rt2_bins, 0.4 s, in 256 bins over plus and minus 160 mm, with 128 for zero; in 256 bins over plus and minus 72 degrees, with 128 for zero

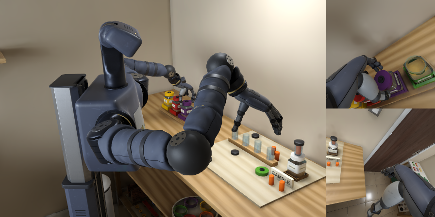R 486 -149 390, 0 0 -100, 100 0 0, 96, tips 15 -12 123, 21 106 124, 4 106 125, -13 107 122, -28 104 102. L 258 744 118, -1 0 -100, -77 -64 1, 62, tips 15 -8 124, 24 -85 125, 6 -85 125, -10 -41 65, -22 -40 59. Base. Camera 323 -1098 857, -10 92 -39, 99 9 -5

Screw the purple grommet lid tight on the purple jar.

0 128 128 128 128 128 128 0 128 128 128 128 128 128 128 128 128 128 128 128 128 128 128 128 128 128 128 128 184 90 128 128 128 128 128 128 128 128 128 128 129 129 129 129 128 128 128 128
